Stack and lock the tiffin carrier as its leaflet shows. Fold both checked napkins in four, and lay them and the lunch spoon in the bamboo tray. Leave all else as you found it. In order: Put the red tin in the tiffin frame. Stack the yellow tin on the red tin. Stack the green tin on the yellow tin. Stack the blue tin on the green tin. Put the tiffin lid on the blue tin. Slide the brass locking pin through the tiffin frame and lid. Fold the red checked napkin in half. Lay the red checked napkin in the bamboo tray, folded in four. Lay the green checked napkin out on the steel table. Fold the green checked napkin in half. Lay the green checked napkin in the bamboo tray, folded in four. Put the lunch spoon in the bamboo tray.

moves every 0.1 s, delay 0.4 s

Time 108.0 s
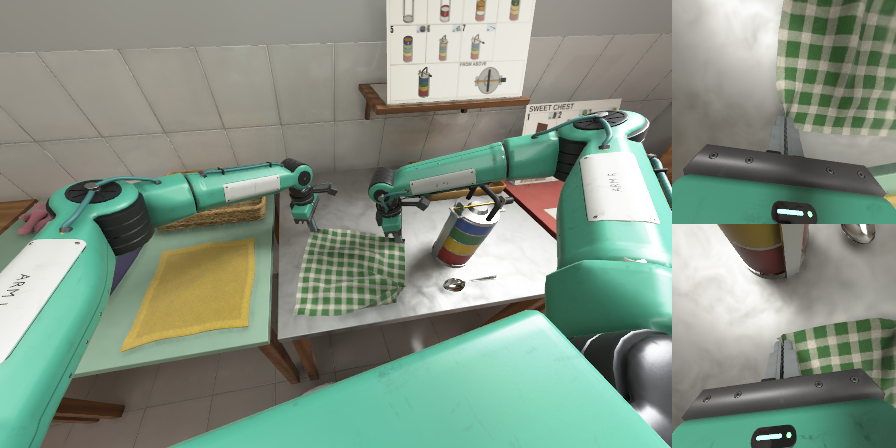C547 R555641363536593493480500402002e614549337 L487640376517599497480501402002e414563312

R497445509505495501500e504480491 L496447497504495499500e490471492
R496442511506493502500e503480491 L495444497505495499500e490470491
R495441512507492502500e502480492 L494442497506494500500e491469489
R494442513507492501500e499480493 L493442497507493500500e492468488
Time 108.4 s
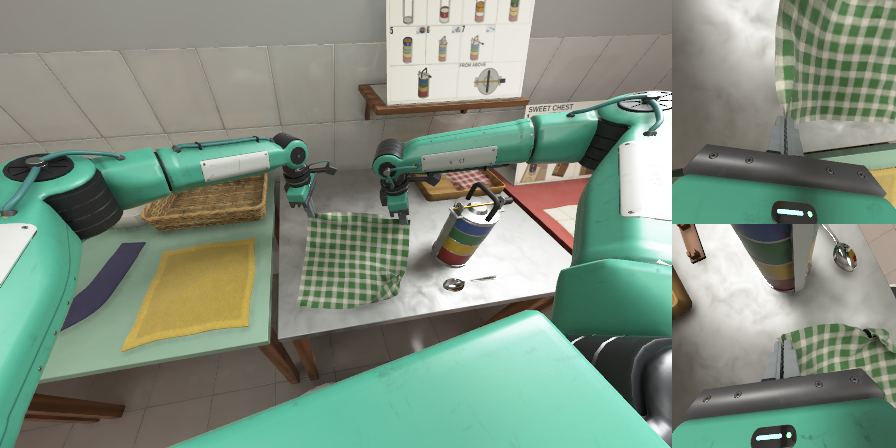C547 R555623365536593498484504401002e618540333 L486623375518598501483504402002e409551311

R492444514507492501500e496482495 L492443499507492499500e493470487
R488449517507493502500e493483498 L489447502507492500500e495473488
R485455522507493502500e489484501 L485450506507492500500e496476489
R481462527507492502500e484486505 L480456511507492500500e495481489
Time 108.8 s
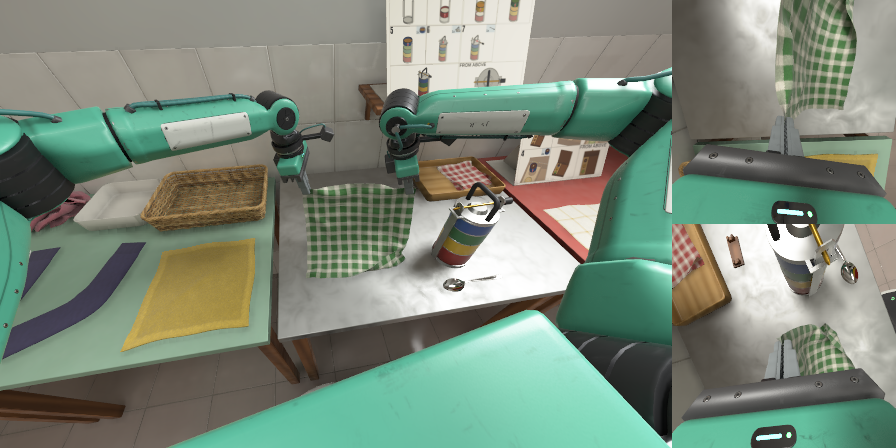C547 R554595371532594510494513401002e621531329 L484596374518598511492512401002e405536306

R477468530507492503500e480488508 L475462516507492501500e496485491
R474472533507493503500 L471466520508492501500e496488492
R473476534507493503500 L471472521508492501500e496491493
R475482529506493503500 L476486514506494501500
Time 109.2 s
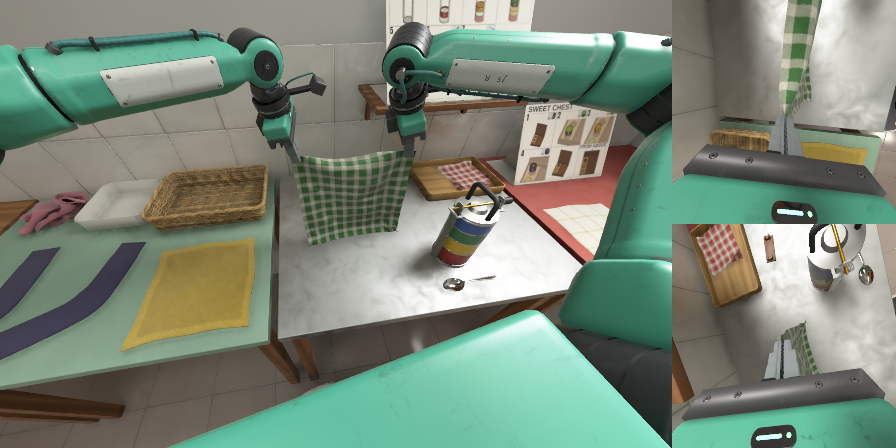C547 R549572379528593523505523403002e618523327 L480572375516596523504523403002e401523300

R481491522505494502500 L485502504504496500500
R490509506503496501500 L495518493502498500500
R499526490500499501500 L501529484499499500500
R504535480497500500500 L504536477495500499500e491512501
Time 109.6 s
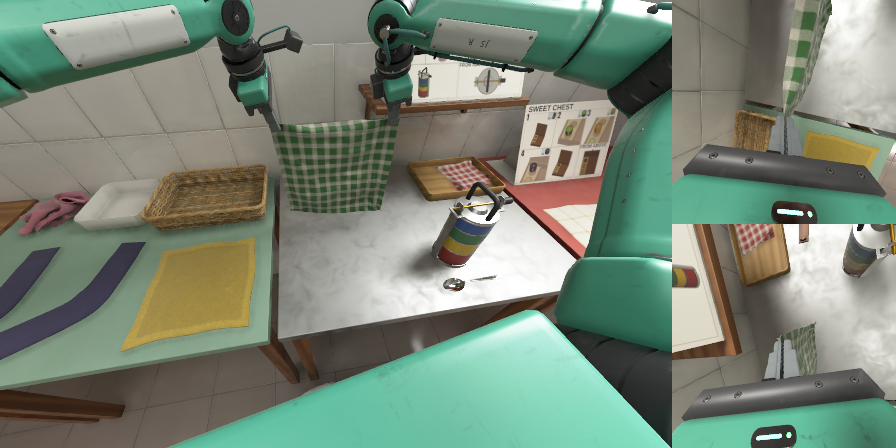C547 R539560394521591535514532406002e609518331 L468558384512593535515533407002e399517296

R505538475494500499500 L505538473492500498500e492513501
R505540472491500498500 L506539471491500498500e493516503
R506540470490500498500 L505538470491500498500e492517503
R506539468491500498500 L505537467491500498500e492516502
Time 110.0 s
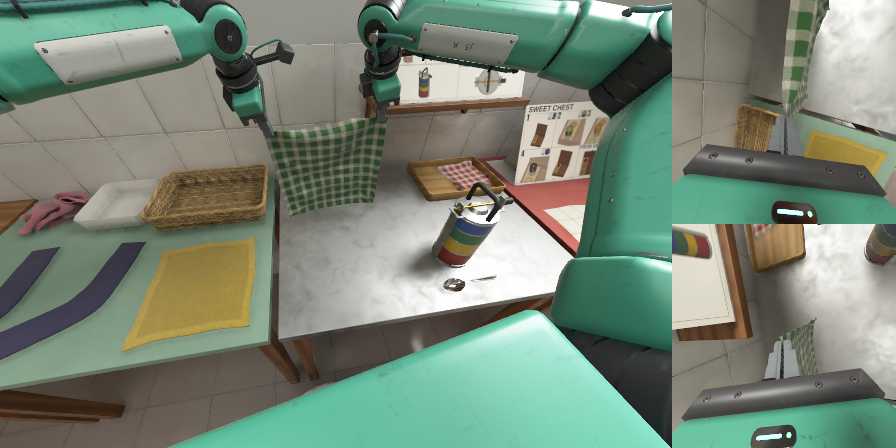C547 R534564398517590539519536409002e607520333 L465565382510592538519536409002e395519295

R507539465492500498500 L507537465492500498500e492516501
R507537463492500498500 L507536464493500498500e493516501
R507538462492500498500 L507537462493500499500e493516501
R507537462493500499500 L507535462493500499500e494516502
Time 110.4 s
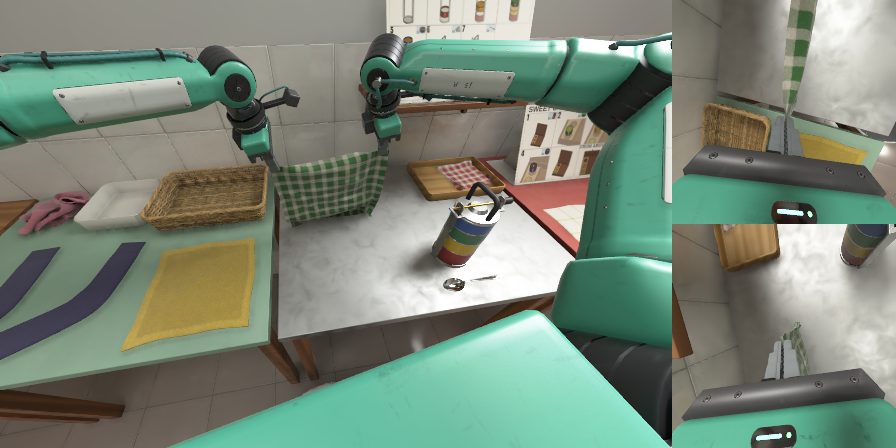C547 R536581386519594529519525405002e611526333 L467582371512596526519524405002e390525295

R508536461493500499500 L507534462493500498500e495516502
R508533461492500498500 L507531462493500498500e495515501
R507531461492500498500 L507529461492500498500e497515502
R507527461493500499500 L508526462492500498500
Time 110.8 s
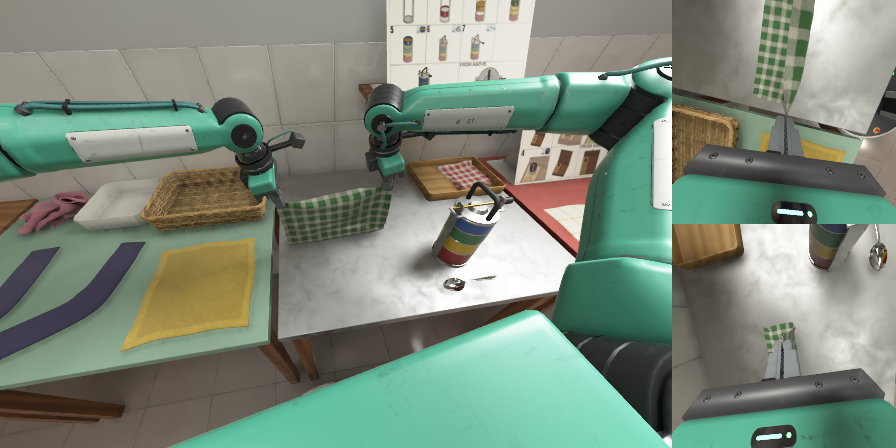C547 R539599371521596517520513403002e615532333 L471598355514598516520513403002e386531295

R508525460493500499500e503511500 L508524461493500499500
R508523460492500498500e502509501 L508522461493500499500
R508522461492500498500e502509501 L507520462493500498500
R506517468494500499500 L505517468494500498500
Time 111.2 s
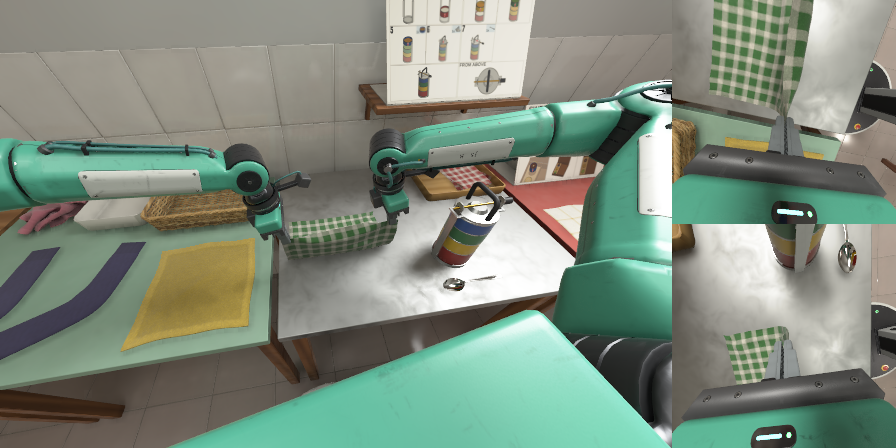C547 R543614354524597506520502402002e618538333 L474613339517598505520501402002e384537295

R504512476495500499500 L504512476495500499500
R502506486 L502506487
hold
hold
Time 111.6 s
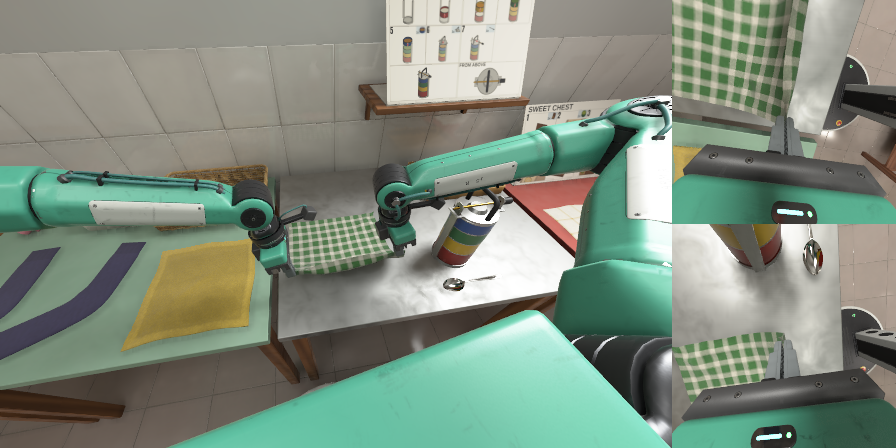C547 R546625337526597496520490403002e620543333 L477624322519598494520491403002e383543296

hold
hold
hold
L500500499
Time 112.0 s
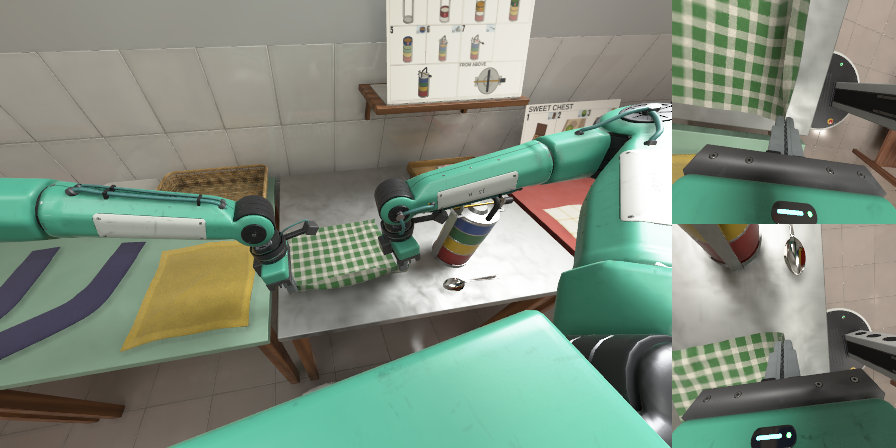C547 R548628330526596491520486403002e621545333 L478627316520598490520486403002e383545296

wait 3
R498495507 L498495508500501500500
R496490516501501500500 L497490518
R494485528501502500500 L495484530501501500500e502494501
R493482538501502500500 L493482540502502500500e505495503
R492487542500501500500 L492486544500502500500e508500506
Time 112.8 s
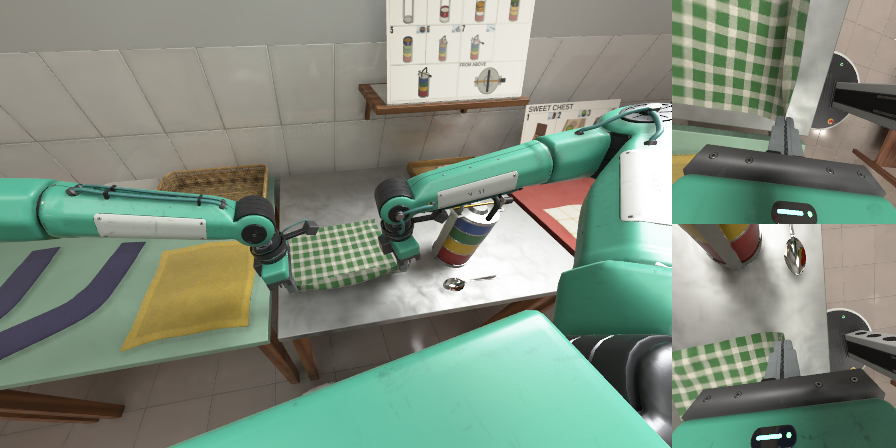C547 R548628330526596491520486403002e621545333 L479627316520598490520486403002e383545296

R492495543498501499500 L492494544498501499500e511507509
R492503544496501499500 L492503546496501499500e514515512
R491511543495500499500 L492510545495500499500e519518515
R492517542494500499500 L492516543494500499500
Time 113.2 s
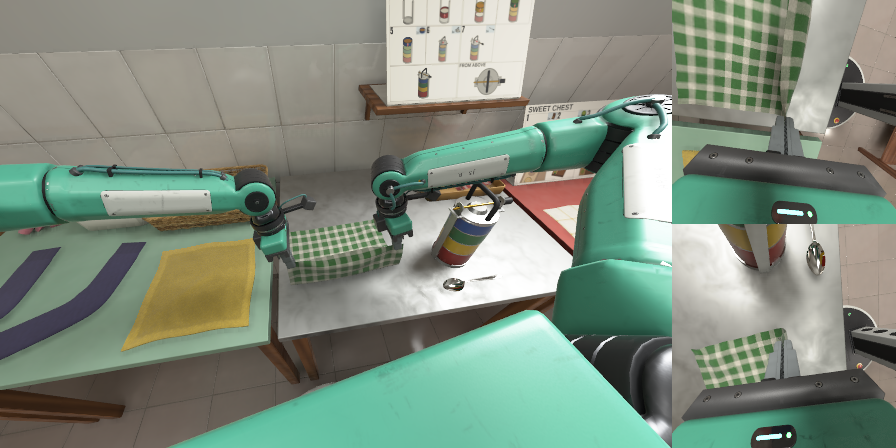C547 R545622345526596492517487402002e619542334 L476621332519598490517487402002e384544297

R493519538493500499500 L493520540494500499500
R494520533494500499500 L494522535494500499500
R494521529495500499500 L494522530495500499500
R495521524496500499500 L495521525496500499500e528522513
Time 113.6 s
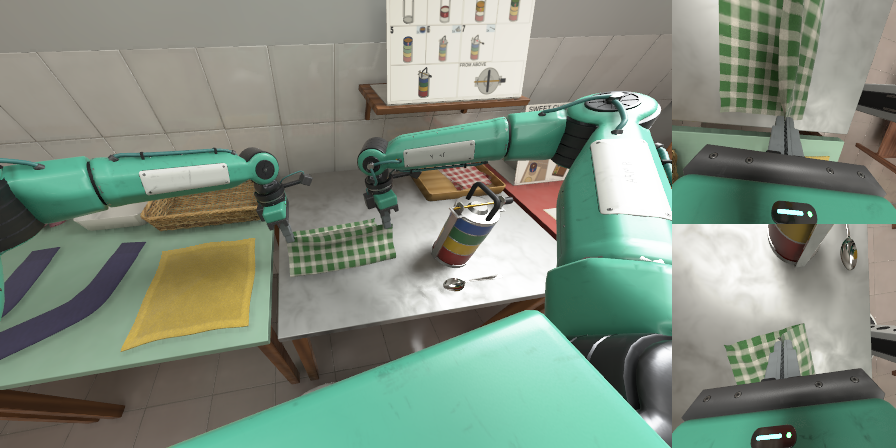C547 R542624362527595486516481403002e610543339 L474622350521597484516481403002e391549302

R496519520497499499500e475514510 L496520521496500500500e529517510
R497516516497499499500e477508508 L496518516497499500500
R497512511498500500500e481509507 L497513512498500500500
R498507505 L498508505
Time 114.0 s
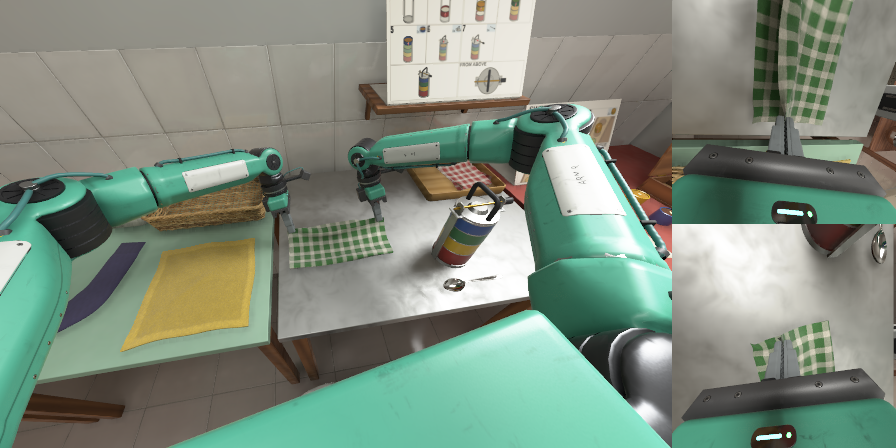C547 R540634378528593476516470406002e599549345 L471631366522594474515471406002e402560308

hold
hold
hold
hold
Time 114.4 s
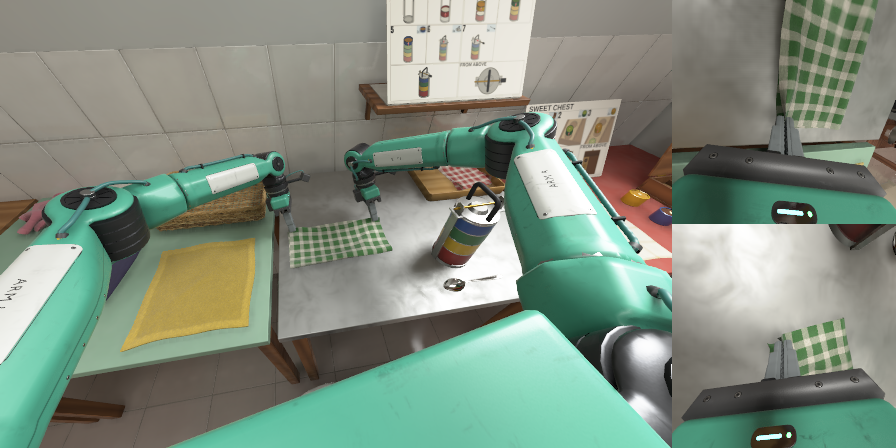C547 R539642386529591471516466407002e590554349 L469640374523592469515465407002e412566312

hold
hold
R500499499500500499510 L500499495500500500510
R499498500500500499528 L501498493500500500528
R499497501501500500500 L500497496
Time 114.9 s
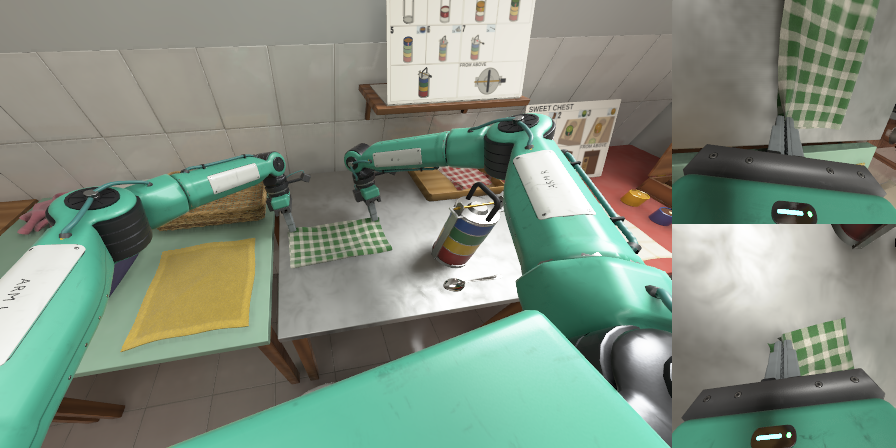C547 R538642386529591471516466407002e590555349 L469640375523592469515466407002e413567312

R498495504502500501500 L499495502
R497489511506500502500 L497489511
R495481517510499502504 L496482517500499500504
R494470513511497504500 L500471510501495500500
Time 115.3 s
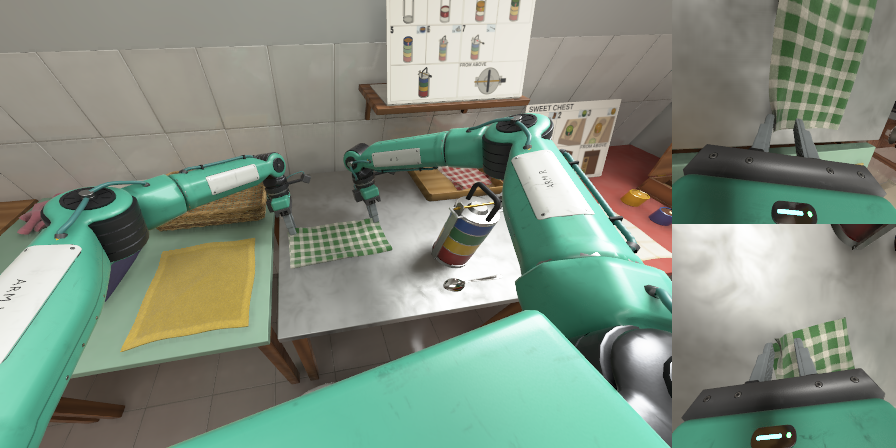C547 R538642387530591471516466407030e589555349 L470640373523592469515466407030e412567311

R491464504509492506508 L508464499503490501509
R483474496501480509500e506491497 L521474485507478503500e476474492
R475491491492469511509e493503502 L533492473509467504508e473469491
R472500490489465511500 L536500470509463504500e484462491
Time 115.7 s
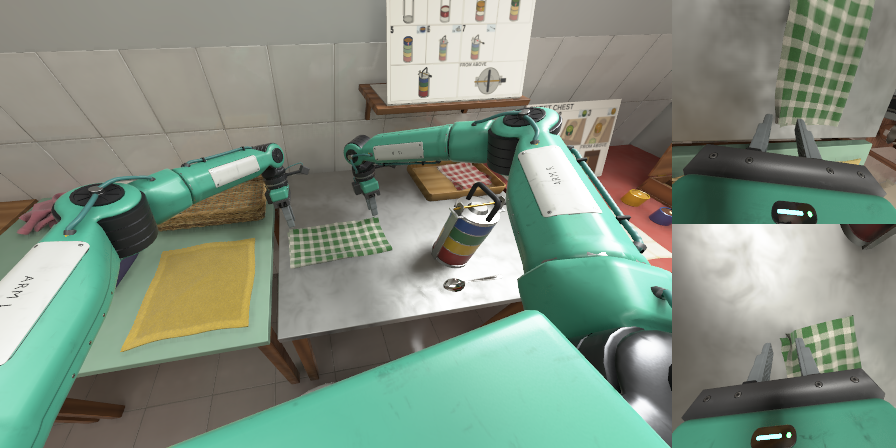C547 R537638392528594479517474405034e590552348 L469636378523592469516465408034e415566313

R472502491489466511500 L535502471509463504500e500459495
R474502490489466511509 L535502471509464504509e516454498
R476501490489468511500 L533501472508466504500e531450499
R476500490489468511500 L531500472508466504500e546451500
